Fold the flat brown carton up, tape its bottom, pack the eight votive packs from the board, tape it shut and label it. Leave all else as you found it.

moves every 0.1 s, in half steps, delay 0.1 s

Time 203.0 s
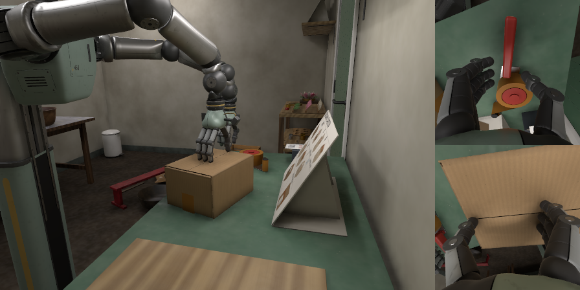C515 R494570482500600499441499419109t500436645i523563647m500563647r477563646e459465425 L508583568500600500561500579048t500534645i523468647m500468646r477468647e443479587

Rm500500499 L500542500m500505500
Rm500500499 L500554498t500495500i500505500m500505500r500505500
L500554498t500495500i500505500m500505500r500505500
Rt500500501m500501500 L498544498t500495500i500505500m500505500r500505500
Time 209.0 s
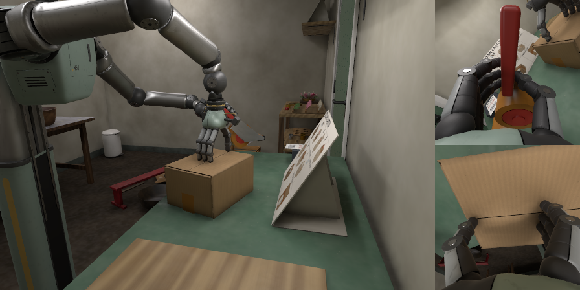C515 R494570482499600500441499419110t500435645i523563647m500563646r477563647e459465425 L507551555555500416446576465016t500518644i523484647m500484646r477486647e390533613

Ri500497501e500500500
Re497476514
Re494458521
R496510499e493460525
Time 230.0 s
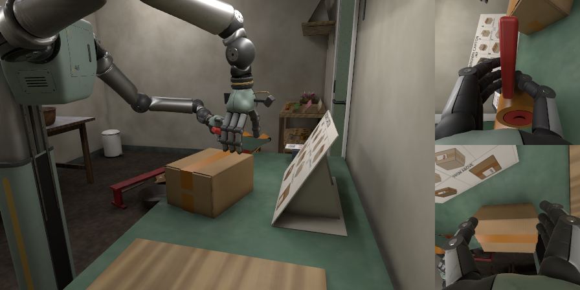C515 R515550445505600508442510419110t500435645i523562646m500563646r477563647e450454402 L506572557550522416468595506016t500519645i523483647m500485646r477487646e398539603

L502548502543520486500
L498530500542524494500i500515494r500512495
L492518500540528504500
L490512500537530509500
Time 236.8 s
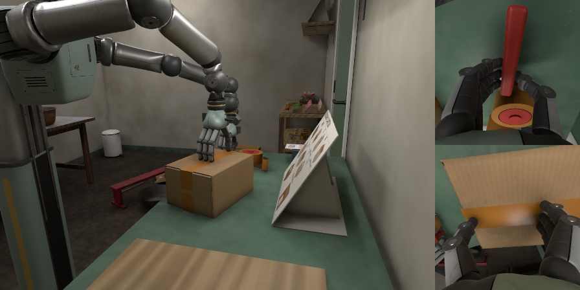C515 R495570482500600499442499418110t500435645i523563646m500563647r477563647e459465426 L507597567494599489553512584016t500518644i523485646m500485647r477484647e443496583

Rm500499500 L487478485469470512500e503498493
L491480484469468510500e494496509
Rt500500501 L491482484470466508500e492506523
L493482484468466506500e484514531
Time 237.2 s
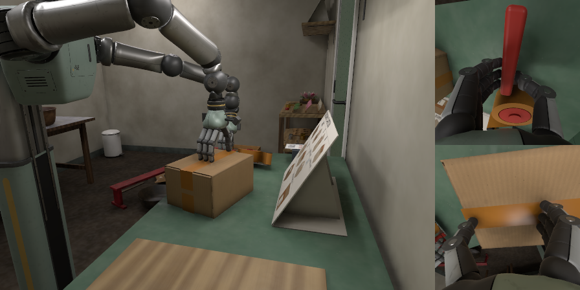C515 R495570482500600499442499418110t500435645i523563647m500563646r477563646e459465426 L505593563489593465531537588016t500518644i523485646m500485647r477484647e443496582

L495484485468466506500e477520536
Rr500499501e503502505 L499486485469466504500e472524541
L501488486467466500500e462534550
L504488489468466498500
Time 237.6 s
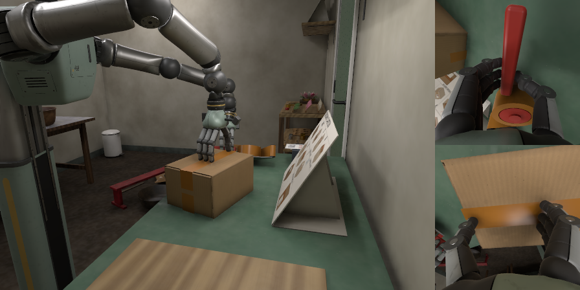C515 R495570482500600499442500418110t500435645i523563647m500563646r477563646e459464426 L505589560497582442506558581016t500518644i523485646m500485647r477484647e438500592

R494510497 L506490491468466496500
Rt500500499 L508490491469466494500
L507492493467466492500
L507492495467468492500
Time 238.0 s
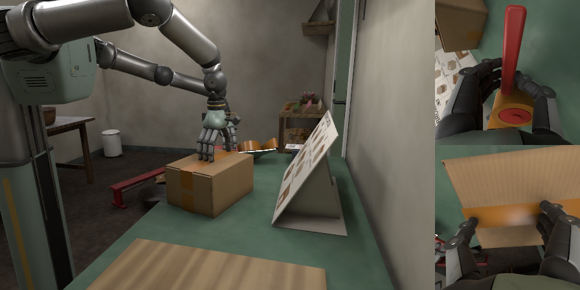C515 R495570482500600499442500418109t500436645i523563647m500563646r477563647e459464426 L507587558515566426488575565016t500518644i523485646m500485647r477484647e426509603

L505492497465470489500
Ri500500499 L505488497465472489500m500516493r500514494
L503478496464474495500
L499466496465478501500
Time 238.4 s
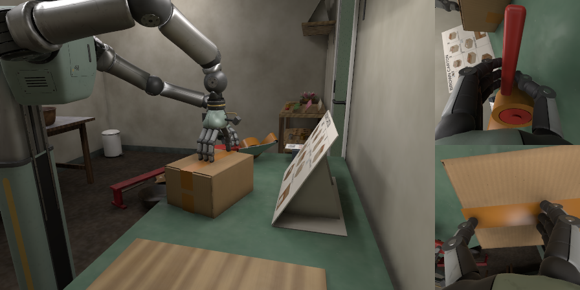C515 R495570483500600499443499418109t500435644i523563647m500563646r477563647e459464427 L510585558537544418481590540016t500518644i523485647m500485647r477484647e412521609

L495452495464482507500
Ri500500501 L493438493462486515500
Rt500500501 L493430493464488519500m500515494r500511496
Rr500498501 L492428490464488519500
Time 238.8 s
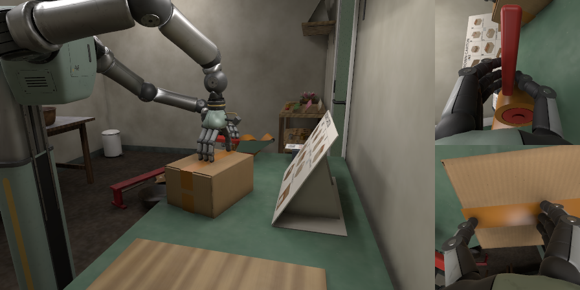C515 R495570483500600499443499418109t500435644i523563646m500563646r477563647e459464427 L509575558546524415470595510016t500519644i523484647m500485647r477486646e403527611

L490428490463488521500
L490428488463490521500
Rr500498500 L490426488461490521500
L492432490464490519500
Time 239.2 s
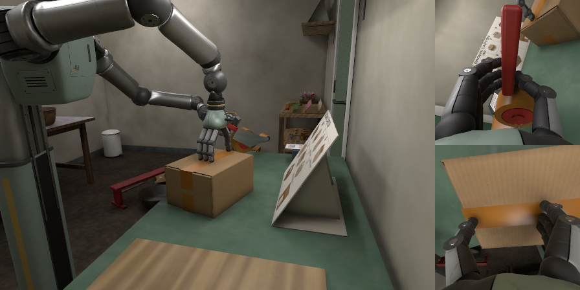C515 R495570482500600499443499418109t500435645i523563647m500563646r477563647e459464427 L508560556551509414453587481016t500519644i523485647m500485647r477486646e396533611

L493456495477494512500
hold
hold
hold
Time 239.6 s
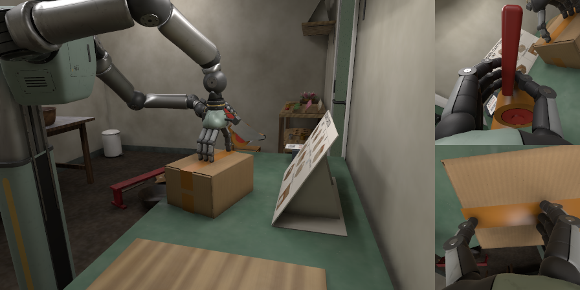C515 R495570482500600499443500418110t500435645i523563647m500563646r477563646e459464427 L507550555555500416446576464016t500519644i523485647m500485647r477486646e391537609

hold
Rr500498501 L499496496
Ri500500499e500498508
R496510499e498478522 L498496498
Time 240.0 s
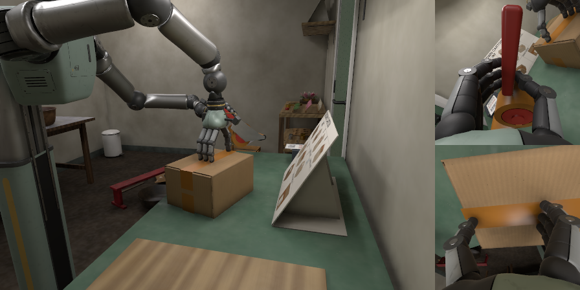C515 R495570482500600499443500418110t500435645i523563647m500563646r477563646e459464427 L507550555555499416446577464016t500519644i523485647m500485647r477486646e391537609

Re495466527
Rt500500499e492460533
Ri500500501e491462537
Re488462540
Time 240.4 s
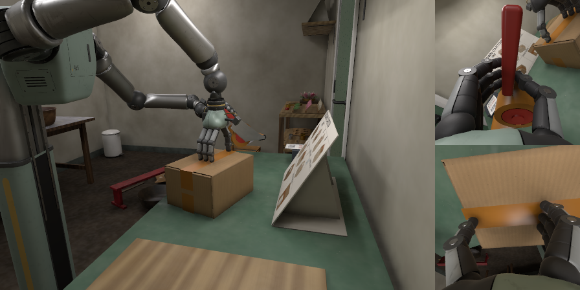C515 R495570482500600500442500418110t500436645i523563646m500563646r477564646e457455432 L507550555555499416446577465016t500519644i523485647m500485647r477486646e391537609

R494508499t500499500e488468540
Re489476537
hold
Rr500496501
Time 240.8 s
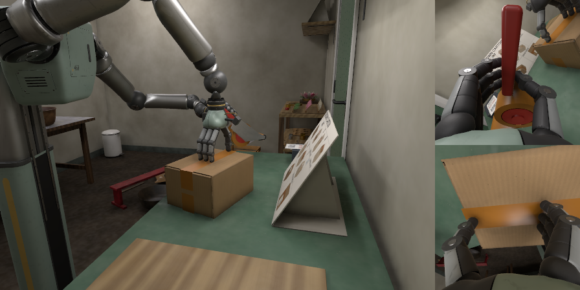C515 R495570482500600499442499418110t500436644i523563647m500563646r477564646e454447440 L507550555555499416446577465016t500519644i523485647m500485647r477486646e391537609

hold
hold
Le503490507
Le501480518
Rt500499501r500496502 Le499474524
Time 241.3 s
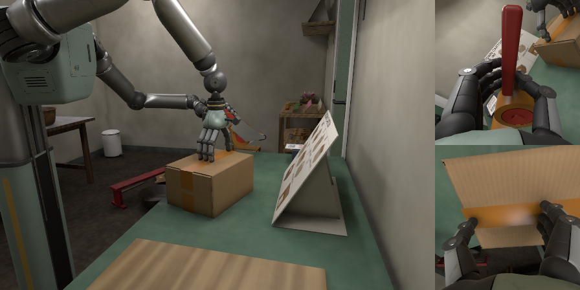C515 R495570482500600499442499418110t500435645i523563647m500563646r477564646e454446441 L507551555555500416446576465016t500519644i523485647m500485647r477486646e391536610

Le501472527
Le501470525
Rr500495501 L498498500e504470523
Le504470521
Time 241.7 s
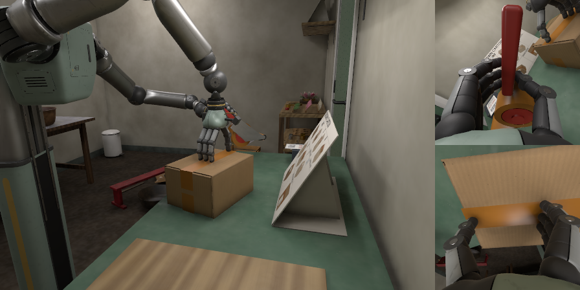C515 R495570482500600499442499418110t500435645i523563647m500563646r477563647e454446441 L507550555554500416446577465016t500519644i523485647m500485647r477486646e390530615

L483488484500502502500e494474519
L448466451496506511500e469482523
L419452423492508519500e453488523
Rt500500499 L407444413490510520500
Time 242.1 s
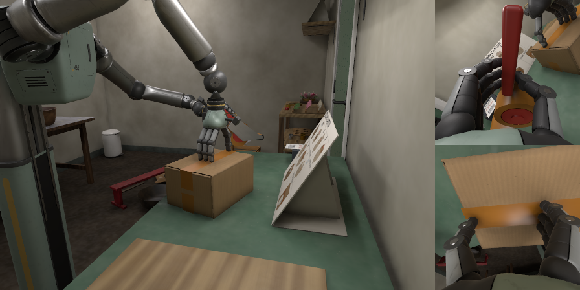C515 R495570482500600499442499418110t500435646i523563647m500563646r477563647e454446440 L502547551553500415442574465016t500519644i523485647m500485647r477486646e387525621

L408442415490512520500
L406442415490512520500
L408444415490512520500
Ri500500499 L407442413490512522500
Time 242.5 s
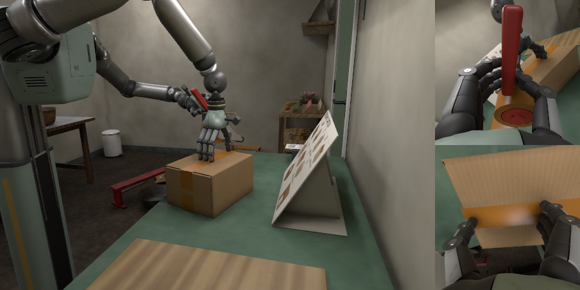C515 R495570482500600499442499418110t500435645i523563647m500563646r477563647e454446441 L482536532546502411428560465016t500519644i523485647m500485647r477486646e377522625

R496508497 L411444412490514520500
R496508497502500498500 L415448410490516520500
L419452403492518523500e521516488
Ri500500501 L430460397493520523500
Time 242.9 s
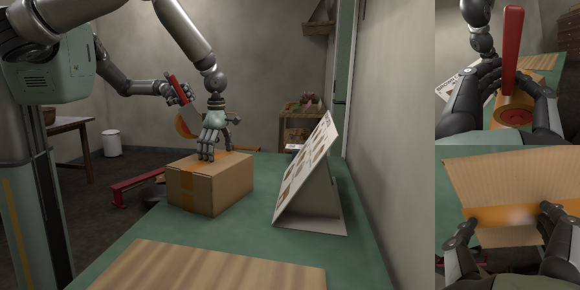C515 R495570482500600499442499418110t500435644i523563646m500563646r477563647e454447441 L462525513536503407416544468016t500519644i523485647m500485647r477485646e374522626

Rr500494501 L440466387492522523500
Rt500501501 L454476377492518521500
L467482374494508519500
L476486369497496516500
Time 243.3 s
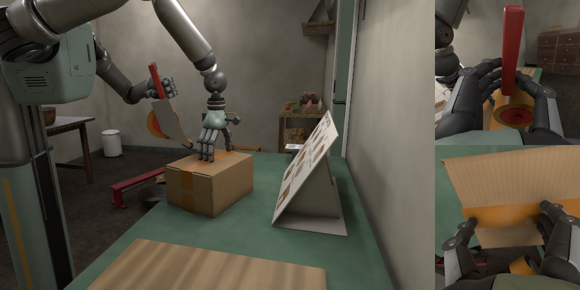C515 R495570482500600499443499418110t500435644i523563647m500563646r477563646e454447441 L449518489523502403406527479016t500519644i523485647m500485647r477485646e385533615

Rm500501500 L487492369498484512500
L495496369496474509500e523582362
Rt500502500 L506500373497464507500e489582345
L520508384494458509500e447580329
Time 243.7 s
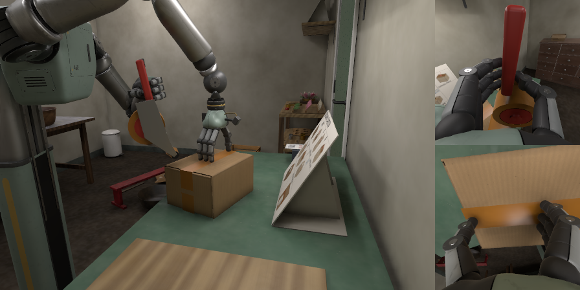C515 R495570482500600499443499418110t500435645i523563647m500563646r477563646e454446441 L446516461532502405406516469016t500519644i523485647m500485647r477485646e394550590

L529522402494454509500e413566326
L536542421496450509500e396544340
Rt500502501 L540564442497448507500e397520358
Rr500494502 L541586465497446506500e409504383
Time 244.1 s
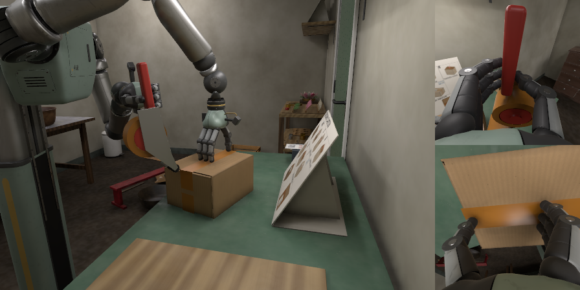C515 R495570482500600499443499418111t500435645i523563647m500563646r477563646e454446441 L453521439561501421421508440016t500519644i523485646m500485647r477485647e379563554

L534584482497452506500e434496410
Rm500499500 L517548495500472502500
L504516501t500476489i500513496m500516493r500513495
hold
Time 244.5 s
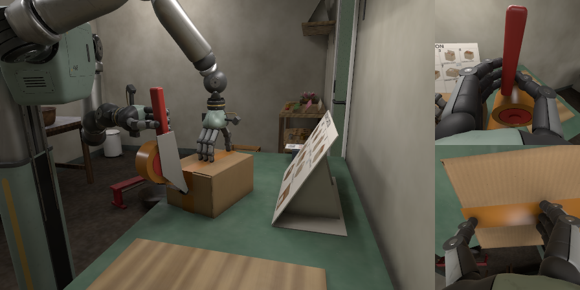C515 R495570482500600499443499418111t500435645i523562647m500563646r477562647e454447441 L461535434582502442442504418016t500519644i523486646m500485647r477485647e365564536

hold
Rt500502500i500501499
L500498502500500502500
L499498504
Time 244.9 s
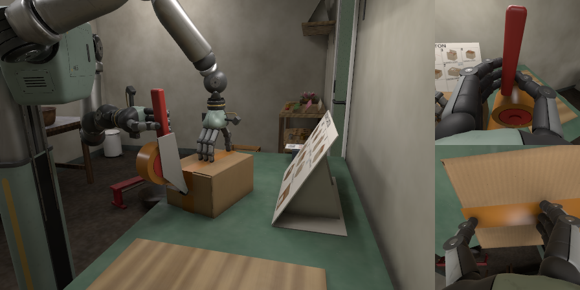C515 R495570482500600499442499418110t500435645i523563647m500563646r477563647e454447441 L460536434582502443443505418016t500519644i523486647m500485647r477485647e365563535

hold
R496508499
Ri500500501r500495501
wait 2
Rt500503501i500499500 L498498502e519500510
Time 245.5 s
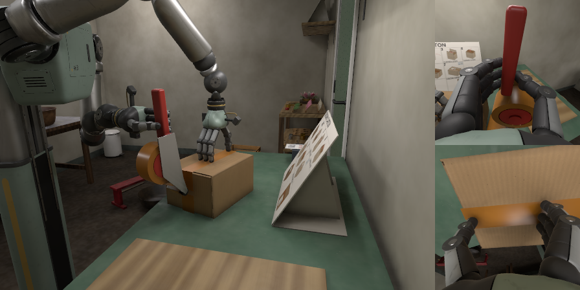C515 R495570482500600499442499418110t500435645i523564647m500563646r477563647e454447441 L461536434582503443443504418016t500519644i523486647m500485647r477485647e365563535

Le543500520
L498500502e554500525
Ri500499500 Le557498523
Le557496521
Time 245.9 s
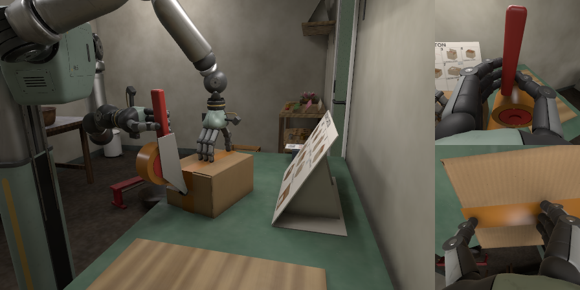C515 R495570482500600499442499418110t500435645i523563646m500563646r477563646e454447441 L460537434582502443443504418016t500519644i523486647m500485647r477485647e372564539

L504498509498500502500e541496522
L510502520e520498522
L512500523505500495500e514498523
L511498518517500487500e519498520
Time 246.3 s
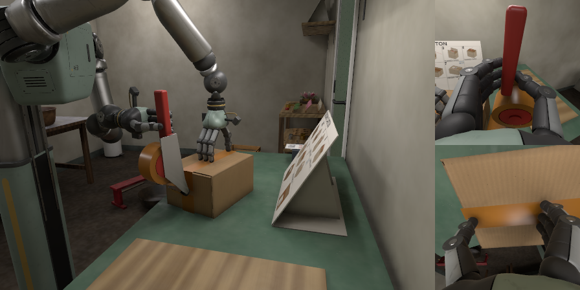C515 R495570482500600499442499418110t500435645i523563646m500563646r477563646e454447441 L462537437582502443443504418016t500519644i523486647m500485647r477485647e380563544

L506496511526500483500e522496512
L501498506530500479500i500515494e521496508
Rm500500501 L499498504528498481500i500517493r500509496
L502496502523498484500i500520492r500506497
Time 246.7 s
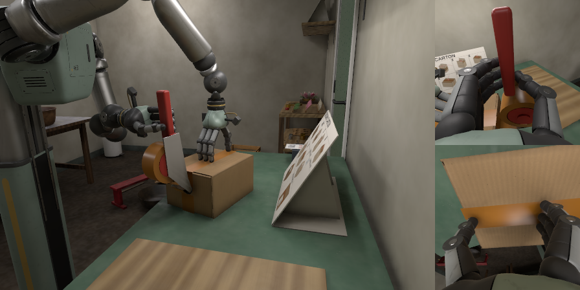C515 R495570482500600499442499418110t500435645i523563646m500563646r477563646e454447441 L463537438582502443445526421016t500520645i523482648m500486647r477489645e384562547

L502490502517500487500
L501482504512500492500i500522491m500514493r500502499
L499470506
L499460506t500473488i500523491m500514494r500500501
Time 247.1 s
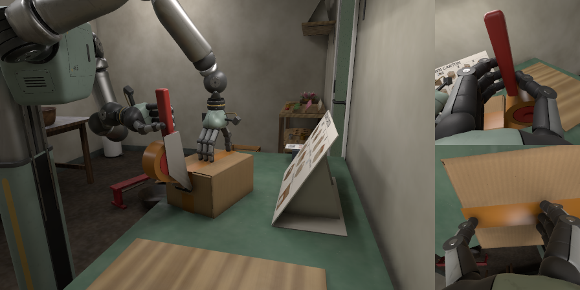C515 R495570482500600499443499418109t500436645i523563646m500563647r477563647e454447441 L463534438583502444447536423017t500521645i523480648m500486646r477491644e386562546

L499456504e518494491
L501458504
Rt500502500m500501499 L501470504495500503500
L501482504484500511500
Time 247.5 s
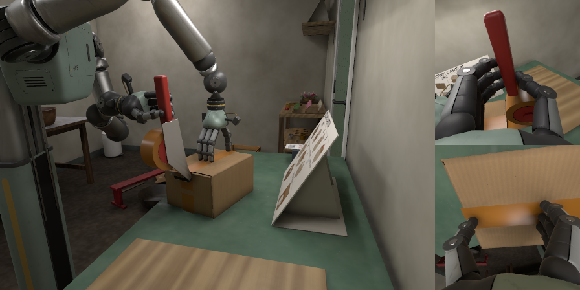C515 R495570482500600499443499418109t500436645i523563646m500563647r477563647e454446441 L463526439583502444446535423017t500521645i523480648m500486646r477491645e387561544

Rr500496501 L504484499481500517500
L509480494483498523500
Rm500499500 L507470497488498518500r500504498e517492475
Rt500501501 L499460506495500507500i500518492r500507497e540488493
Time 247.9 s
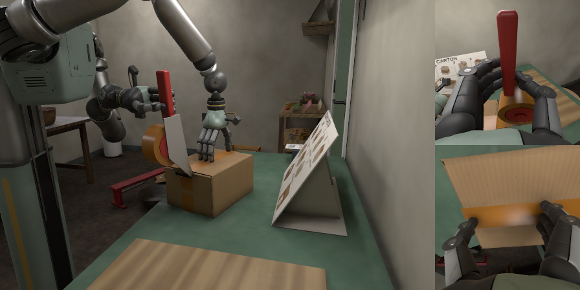C515 R495570482500600499443499418110t500436645i523563646m500564646r477563646e454446441 L464523438582507444443515419016t500520645i523484647m500486646r477487646e386561539

Rr500496502 L504462521495500503500i500516493e537490511
L514468535493500505500
L512482531
hold
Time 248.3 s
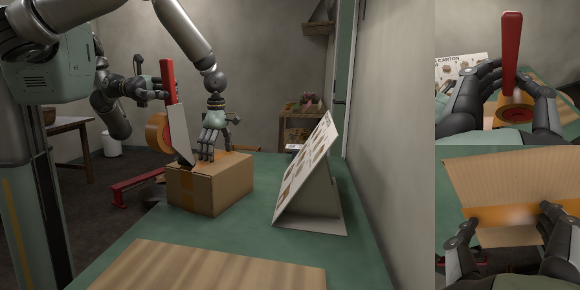C515 R495570482500600499442499418109t500436645i523563646m500563646r477563647e454446441 L467516443582508444443510418016t500520645i523485647m500486646r477486646e392559540

Rr500496501
Rt500499500
L500496502498500500500
L504498509493500507500
